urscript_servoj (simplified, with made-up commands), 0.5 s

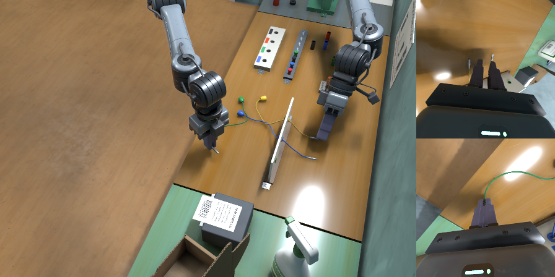R joints 6 -1 -2 85 -27 -91 4, 460 -192 38, 0 0 -100, -43 90 0, 3. L joints 4 12 -14 88 -39 -49 -68, 503 118 50, 43 -35 -84, 71 -45 55, 16. Torso joints 786. Camera 1090 -288 888, -60 9 -79, 18 98 -3
right: servoj([0.1098, -0.0124, -0.0386, 1.4830, -0.4697, -1.5939, 0.0620])
right: rq_move(246)
left: servoj([0.0614, 0.2116, -0.2484, 1.5419, -0.6773, -0.8539, -1.1796])
left: rq_move(213)
set_torso([0.786])

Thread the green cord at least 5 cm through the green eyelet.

right: servoj([0.2611, -0.0722, -0.1101, 1.3744, -0.5704, -1.6528, -0.0814])
right: rq_move(254)
left: servoj([0.2614, 0.0669, -0.2306, 1.1637, -0.7572, -0.4753, -1.3344])
